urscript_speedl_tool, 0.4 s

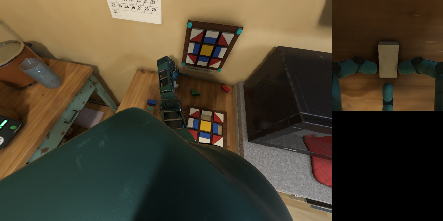R 39 659 554, 0 100 0, -69 0 -72, 40, tips 0 -28 136, 24 14 136, -24 14 136. Base. Head 54 62. Camera 672, 0 89 46, 100 0 0

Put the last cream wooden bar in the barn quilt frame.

speedl(in_tool([0.000, 0.000, 0.003, 0.00, 0.00, 0.00]), a=5)
rq_move(204)
set_thumb([0.000, 0.015, 0.000])
set_index([-0.011, -0.005, 0.000])
set_middle([0.011, -0.005, 0.000])
set_base([0.000, 0.000, 0.000])
set_head([0.00, 0.00])
